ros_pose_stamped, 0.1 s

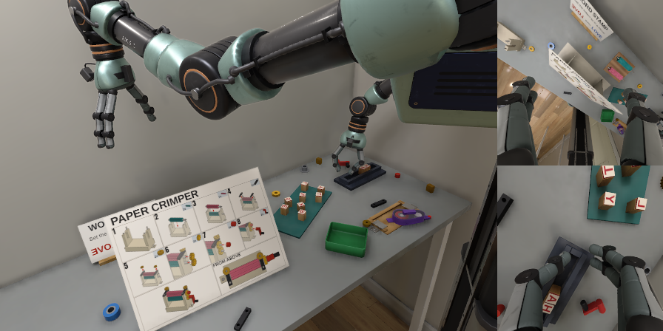R 233 -524 874, 17 21 -96, 98 -6 16, 27, tips 0 -23 146, 12 21 146, -12 22 147. L 639 40 1239, 0 0 -100, 0 -100 0, 126, tips 0 75 145, 12 -74 147, -12 -74 147. Base. Camera 132 526 1472, 37 -79 -48, -92 -38 -9
right_pose: {position: {x: 0.2331, y: -0.5237, z: 0.8738}, orientation: {x: -0.716, y: -0.684, z: -0.134, w: 0.016}}
right_gripper: {position: 0.0274}
right_thumb: {thumb_x: 0.0000, thumb_y: -0.0228, thumb_z: 0.1459}
right_index: {index_x: 0.0115, index_y: 0.0212, index_z: 0.1461}
right_middle: {middle_x: -0.0115, middle_y: 0.0222, middle_z: 0.1465}
left_pose: {position: {x: 0.6388, y: 0.0397, z: 1.2387}, orientation: {x: -1.000, y: 0.000, z: 0.001, w: 0.001}}
left_gripper: {position: 0.1261}
left_thumb: {thumb_x: 0.0000, thumb_y: 0.0751, thumb_z: 0.1454}
left_index: {index_x: 0.0115, index_y: -0.0741, index_z: 0.1465}
left_middle: {middle_x: -0.0115, middle_y: -0.0741, middle_z: 0.1465}
base: {forward: 0.0000, left: 0.0000, turn_left: 0.000}

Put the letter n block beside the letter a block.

right_pose: {position: {x: 0.2748, y: -0.4698, z: 0.8749}, orientation: {x: -0.649, y: -0.749, z: -0.130, w: 0.038}}
right_gripper: {position: 0.0275}
right_thumb: {thumb_x: 0.0000, thumb_y: -0.0229, thumb_z: 0.1459}
right_index: {index_x: 0.0115, index_y: 0.0214, index_z: 0.1461}
right_middle: {middle_x: -0.0115, middle_y: 0.0227, middle_z: 0.1469}
left_pose: {position: {x: 0.6386, y: 0.0395, z: 1.2389}, orientation: {x: -1.000, y: 0.000, z: 0.001, w: 0.001}}
base: {forward: 0.0000, left: 0.0001, turn_left: 0.000}
